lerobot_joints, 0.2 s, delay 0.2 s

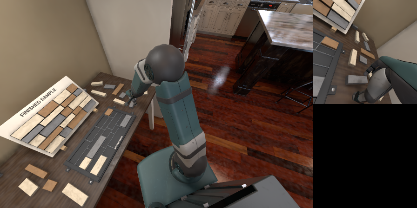R joints -14 27 121 -5 -7, 564 136 909, 2 -7 -100, 95 33 0, 35, tips 16 13 125, 15 81 125, 7 44 74. Torso joints 629. Base. Camera 10 149 1573, 57 -20 -80, -33 -94 0
{"j1.pos": -13.9, "j2.pos": 27.1, "j3.pos": 120.6, "j4.pos": -4.8, "j5.pos": -6.5, "grip.pos": 36, "thumb_x.pos": 15.6, "thumb_y.pos": 12.5, "thumb_z.pos": 124.8, "index_x.pos": 15.1, "index_y.pos": 80.8, "index_z.pos": 125.4, "middle_x.pos": 6.5, "middle_y.pos": 43.7, "middle_z.pos": 74.2, "t1.pos": 629.1, "forward.pos": 0.0, "left.pos": 0.0, "turn_left.pos": 0.0}

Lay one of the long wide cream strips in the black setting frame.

{"j1.pos": -6.6, "j2.pos": 32.4, "j3.pos": 111.0, "j4.pos": -0.8, "j5.pos": 5.1, "grip.pos": 36, "thumb_x.pos": 15.6, "thumb_y.pos": 12.8, "thumb_z.pos": 124.8, "index_x.pos": 15.2, "index_y.pos": 81.2, "index_z.pos": 125.4, "middle_x.pos": 6.5, "middle_y.pos": 43.7, "middle_z.pos": 74.3, "t1.pos": 629.1, "forward.pos": 0.0, "left.pos": 0.0, "turn_left.pos": 0.0}
